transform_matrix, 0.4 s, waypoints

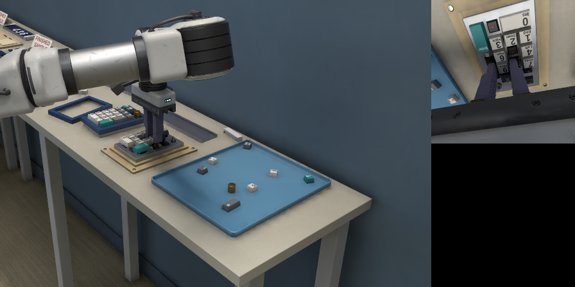R 641 252 45, 0 0 -100, -22 97 0, 21. Base. Camera 225 -798 593, 43 78 -45, 88 -47 3
matrix: -0.974 -0.225 -0.005 0.641 -0.225 0.974 -0.001 0.252 0.005 0.000 -1.000 0.045; gripper: 0.021
base: 0.000 0.000 0.000

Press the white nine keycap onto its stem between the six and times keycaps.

matrix: -0.974 -0.225 -0.005 0.644 -0.225 0.974 -0.002 0.239 0.005 0.000 -1.000 0.055
